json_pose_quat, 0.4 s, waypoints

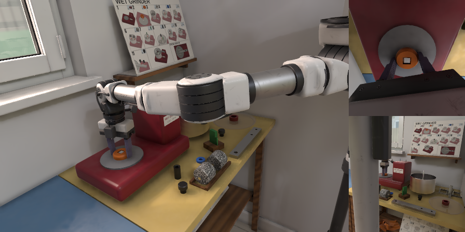R 868 37 88, 1 1 -100, -100 8 -1, 56. Base. Camera 447 638 498, 31 -87 -38, -95 -30 -8
{"arm": {"position": [0.868, 0.037, 0.088], "rotation": [0.006, -0.678, 0.735, 0.000], "gripper": 0.056}, "base": [0.000, 0.000, 0.000]}

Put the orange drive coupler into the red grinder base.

{"arm": {"position": [0.867, 0.037, 0.087], "gripper": 0.070}}
